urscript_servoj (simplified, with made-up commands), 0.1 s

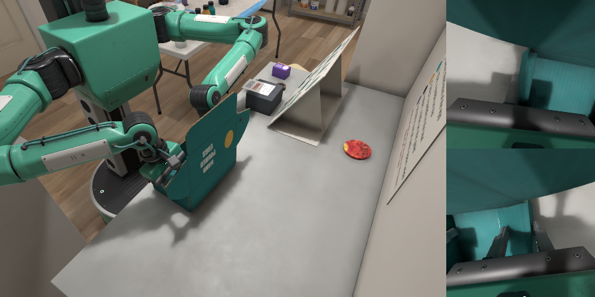R joints 95 55 -92 114 83 -75 59, 586 -230 67, 30 15 -94, 5 -99 -14, 45. L joints 95 15 -98 99 -103 81 -94, 585 -26 22, 29 0 -96, 1 -100 0, 9. Torso joints 474. Base. Camera 965 -535 689, -42 56 -71, 81 59 -1
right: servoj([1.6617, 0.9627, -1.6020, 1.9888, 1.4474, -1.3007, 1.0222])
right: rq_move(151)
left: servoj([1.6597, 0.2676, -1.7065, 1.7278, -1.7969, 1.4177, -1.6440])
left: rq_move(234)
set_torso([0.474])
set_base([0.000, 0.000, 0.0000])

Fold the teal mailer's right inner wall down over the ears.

right: servoj([1.6466, 0.9090, -1.6471, 1.9833, 1.3555, -1.3540, 1.0903])
right: rq_move(153)
left: servoj([1.6442, 0.2651, -1.7215, 1.7239, -1.8164, 1.4036, -1.6362])
left: rq_move(255)
set_torso([0.473])
set_base([0.000, 0.000, 0.0003])
